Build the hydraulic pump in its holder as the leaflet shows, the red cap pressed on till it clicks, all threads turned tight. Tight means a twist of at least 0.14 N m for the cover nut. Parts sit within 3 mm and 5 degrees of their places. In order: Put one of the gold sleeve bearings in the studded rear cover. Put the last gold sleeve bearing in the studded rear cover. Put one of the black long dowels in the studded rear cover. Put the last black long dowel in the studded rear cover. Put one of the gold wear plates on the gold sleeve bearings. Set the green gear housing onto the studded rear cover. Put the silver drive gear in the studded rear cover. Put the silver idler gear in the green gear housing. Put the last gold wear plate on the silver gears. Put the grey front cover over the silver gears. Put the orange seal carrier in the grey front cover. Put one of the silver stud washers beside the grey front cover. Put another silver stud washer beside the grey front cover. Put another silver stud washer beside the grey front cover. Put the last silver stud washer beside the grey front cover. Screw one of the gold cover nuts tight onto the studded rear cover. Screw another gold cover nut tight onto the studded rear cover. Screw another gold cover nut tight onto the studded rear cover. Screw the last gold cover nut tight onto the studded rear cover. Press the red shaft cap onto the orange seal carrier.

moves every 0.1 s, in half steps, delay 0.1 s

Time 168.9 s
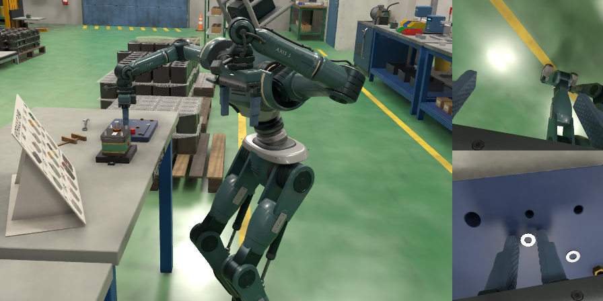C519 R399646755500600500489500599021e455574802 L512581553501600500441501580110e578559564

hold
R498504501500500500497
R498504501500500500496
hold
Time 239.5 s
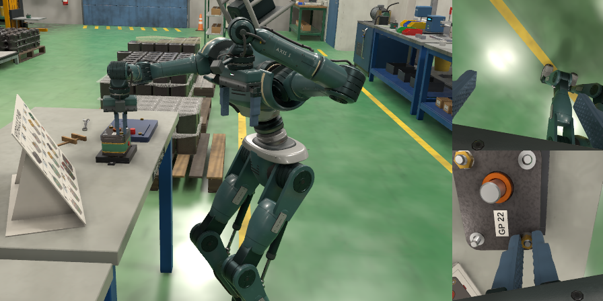C519 R413628663500600500598500520012e420588737 L512581553500600500441501580110e578558564

hold
R500500500500492500500
R500500500500452500500
R500500500500408500500
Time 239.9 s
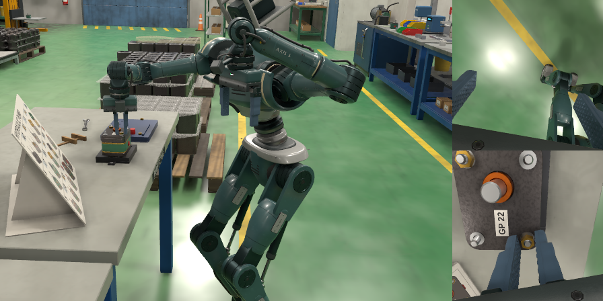C519 R413628663500600500597500523018e420588736 L512581553500600500441501580110e578558564

R500500500500388500500e497484503
R500498500500386500500
R500500500500386500500
R498500501500386500500
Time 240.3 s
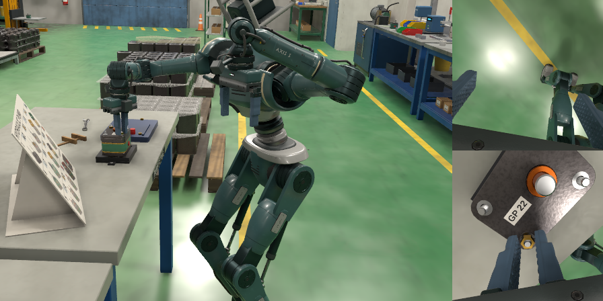C519 R413628663500600500554500584018e419585737 L512581553501600500441501580110e578559564

R498500501500384500500
R500500500500384500500
R500500500500384500500
R500500500500386500500
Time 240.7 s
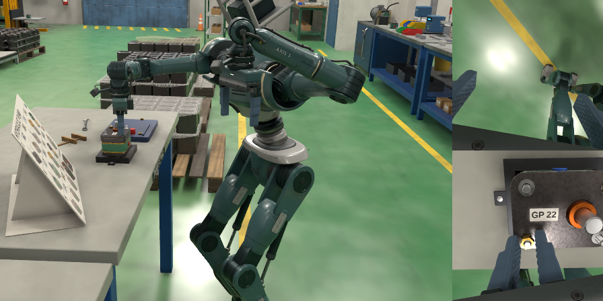C519 R413628663500600500481500598018e419584737 L512581553500600500441501580110e578559564

R500500500500384500500
R500498500500384500500
R500498500500384500500
R500500500500386500500
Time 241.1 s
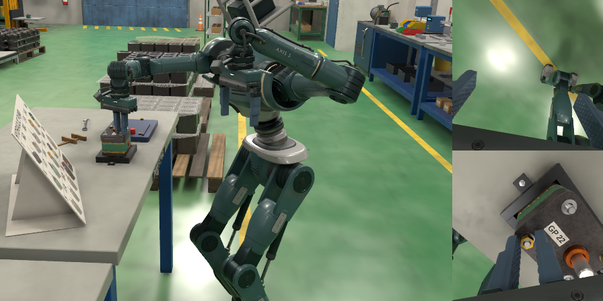C519 R413628663500600500408500538018e419583737 L512581553500600500441501580110e578559564

R500500500500384500500
R500500500500384500500
R500500500500384500500
R500500500500386500500
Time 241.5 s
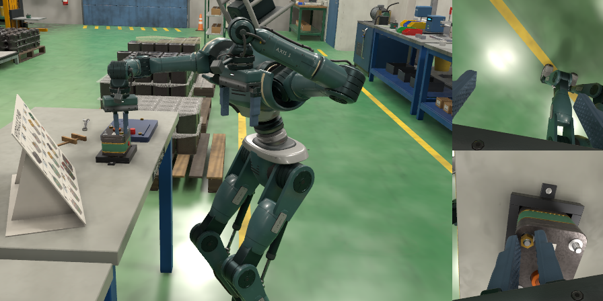C519 R413628663500600500411499454018e419582738 L512581553500600500441501580110e578559564

R500500500500386500500
R500500500502386499500
R500500500502384499500
R502500499500384500500
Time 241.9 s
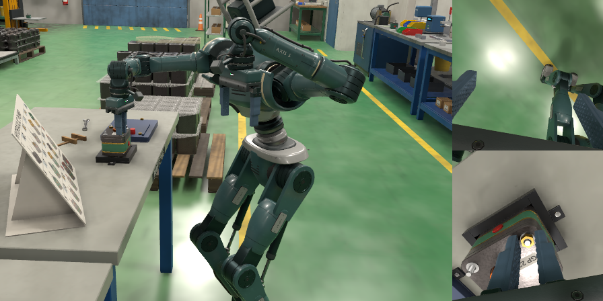C519 R413628663500600500477500403018e419581738 L512581553500600500441501580110e578559564

R500500500500386500500
R500498500500394500500
R500498500500434500500e499492498
R500500500500476500500
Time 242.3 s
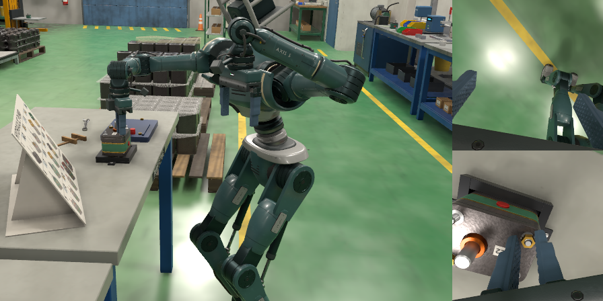C519 R413628663500600500559500419018e418580738 L512581553500600500441501580110e578559564

hold
hold
R500500500500502500482
hold
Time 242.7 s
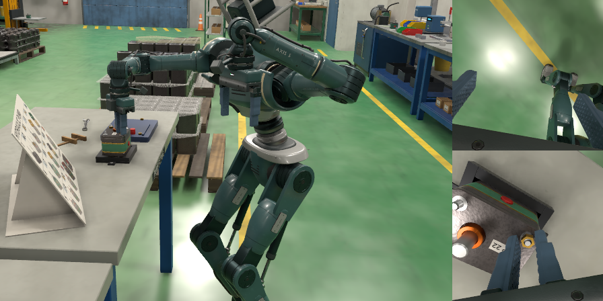C519 R413628663500600500567500426018e418579738 L512581553500600500441501580110e578559564

hold
hold
R500500500500508500500
R500500500500548500500
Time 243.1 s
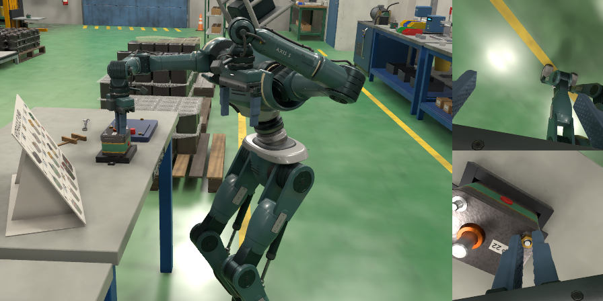C519 R413628663500600500566500425012e418579738 L512581553501600500441501580110e578559564

R500500500500590500500
R500500500500612500500
R500500500500616500500
R500500500500614500500
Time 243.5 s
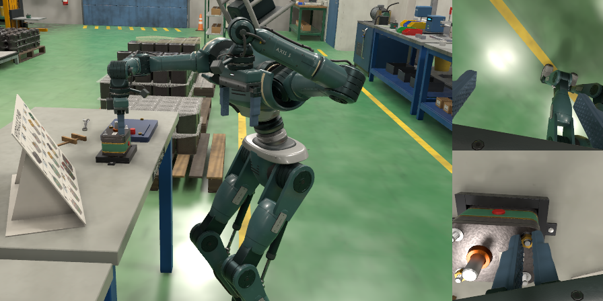C519 R413628663500600500515500401012e418580738 L512581553500600500441501580110e578559564

R500500500500616500500
R500500500500616500500
R500500500500614500500
R500500500500616500500
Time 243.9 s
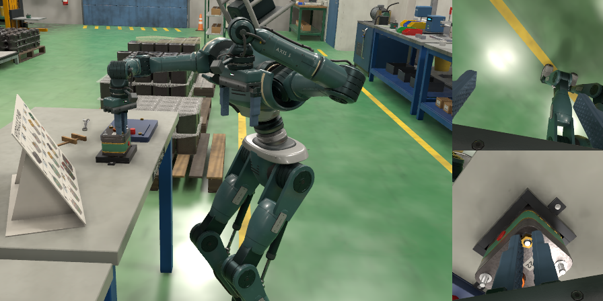C519 R413628663500600500434500425012e419581738 L512581553500600500441501580110e578559564

R500500500500616500500
R500500500500614500500
R500500500500616500500
R500500500501616502500
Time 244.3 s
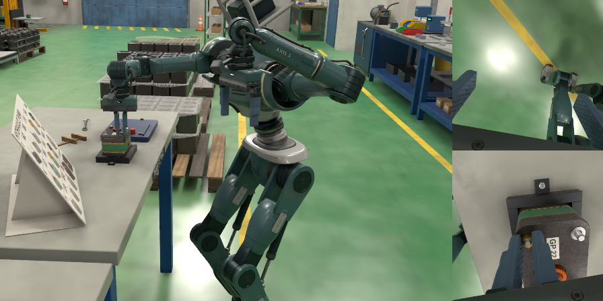C519 R413628663500600500400500501012e419582738 L512581553500600500441501580110e578559564

R500500500501616502500e500498500
R500500500500616500500
R500500500500614500500
R500500500501614502500
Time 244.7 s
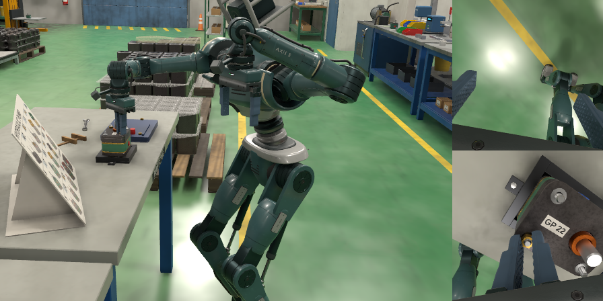C519 R413628663500600500437500578012e419583737 L511581553500600500441501580110e578558564

R500500500501614502500
R500500500500616500500
R500500500500616500500
R500500500500616500500
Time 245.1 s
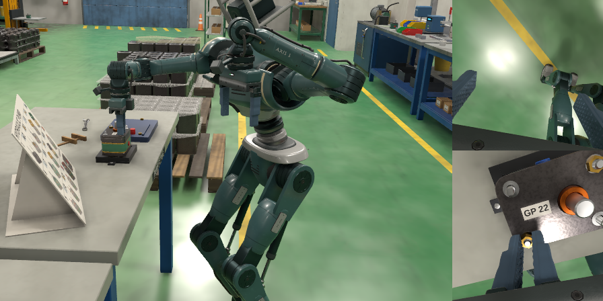C519 R413628663500600500519500598012e419585737 L511581553501600500441501580110e578558564

R500500500500616500500
R500500500500614500500
R500500500500608500500
R500500500500568500500
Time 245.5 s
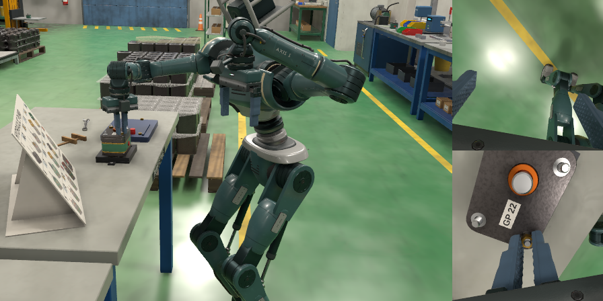C519 R413628663500600500587500549012e419586737 L512581553501600500441501580110e578558564

R500500500500524500500
hold
hold
R500500500500500500510
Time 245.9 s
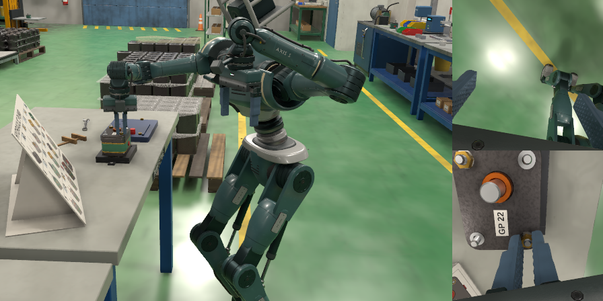C519 R413628663500600500598500520012e419587737 L512581553500600500441501580110e578558564

R500500500500500500506
hold
hold
R500500500500474500500
